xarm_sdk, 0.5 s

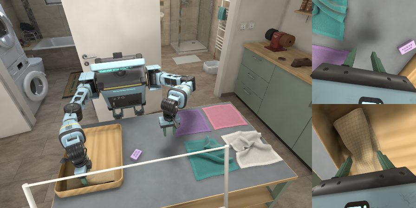R 710 -250 38, 1 -1 -100, -100 0 -1, 74. L 595 235 133, -1 1 -100, -1 -100 -1, 44. Base. Camera 1318 44 910, -79 13 -60, 19 98 -4
right.set_servo_cartesian([710.4, -250.1, 37.7, -179.6, -0.7, -90.2])
right.set_gripper_position(571)
left.set_servo_cartesian([595.1, 235.1, 132.7, -179.6, 0.3, -0.3])
left.set_gripper_position(336)
base.move(0.0, 0.0, 0.0)

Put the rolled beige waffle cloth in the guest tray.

right.set_servo_cartesian([707.9, -250.2, 31.3, -179.6, -0.7, -90.1])
right.set_gripper_position(572)
left.set_servo_cartesian([595.1, 235.0, 132.5, -179.6, 0.4, -0.3])
base.move(0.1, -0.1, 0.0)
